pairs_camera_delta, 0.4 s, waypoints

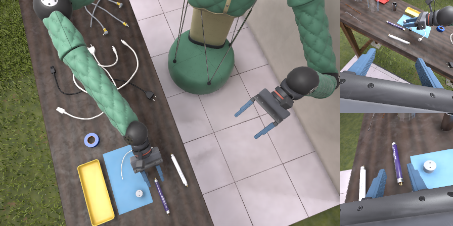R -56 258 868, 31 89 33, -92 37 -11, 44. L 261 39 762, -67 65 35, -62 -75 22, 84. Camera 966, 1 -28 -96

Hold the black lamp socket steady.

R: position x=+6 y=+18 z=+14 grip=-6 | L: position x=+0 y=+0 z=+0 rotation rx=+0.0 ry=+0.0 rz=+0.1
